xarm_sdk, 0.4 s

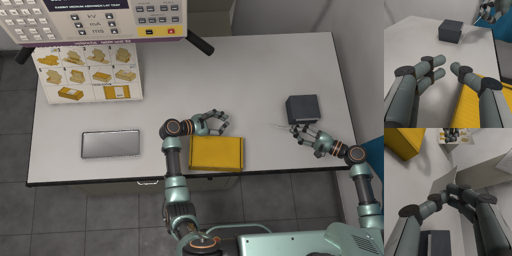R 522 -160 966, 54 82 -21, 41 -3 91, 0, tips 0 -6 145, 12 6 146, -12 5 146. L 579 106 959, 24 -90 -36, -97 -26 0, 6, tips 0 12 145, 12 -11 147, -12 -11 147. Base. Camera 105 270 2234, 33 -3 -94, -5 -100 1
right.set_servo_cartesian([521.8, -160.4, 966.2, 103.2, -20.9, 141.8])
right.set_gripper_position(0)
right.move_thumb(0.0, -5.9, 144.7)
right.move_index(11.5, 5.5, 145.6)
right.move_middle(-11.5, 5.2, 146.1)
left.set_servo_cartesian([578.9, 106.4, 958.5, -179.8, -68.9, -75.1])
left.set_gripper_position(43)
left.move_thumb(0.0, 12.2, 145.0)
left.move_index(11.5, -11.4, 146.6)
left.move_middle(-11.5, -11.1, 146.7)
base.move(0.0, 0.0, 0.0)

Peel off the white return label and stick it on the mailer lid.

right.set_servo_cartesian([538.5, -67.3, 971.8, 101.5, -22.1, 144.7])
right.set_gripper_position(3)
right.move_thumb(0.0, -4.6, 144.0)
right.move_index(11.5, 5.5, 145.5)
right.move_middle(-11.5, 4.1, 145.5)
left.set_servo_cartesian([579.1, 106.7, 958.3, -179.8, -68.9, -75.1])
left.set_gripper_position(42)
left.move_thumb(0.0, 12.5, 145.1)
left.move_index(11.5, -11.3, 146.7)
left.move_middle(-11.5, -11.4, 146.8)
base.move(0.0, 0.1, 0.0)
